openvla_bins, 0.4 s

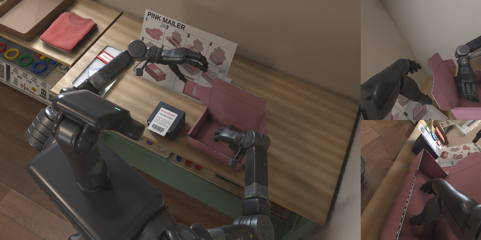R 186 105 1320, 9 41 91, -75 -57 33, 84, tips 15 -4 124, 21 96 126, 4 96 125, -12 97 122, -28 97 106. L 51 -169 1214, 69 54 48, -69 32 65, 90, tips 15 6 125, 21 -99 126, 4 -99 126, -12 -100 121, -28 -98 106. Base. Camera 1924, 1 -54 -84

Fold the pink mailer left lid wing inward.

128 128 128 128 128 128 186 128 129 128 128 128 128 128 128 128 128 128 128 128 128 128 159 147 120 128 140 144 237 128 128 128 128 128 128 128 128 128 128 128 128 128 128 128 128 128 128
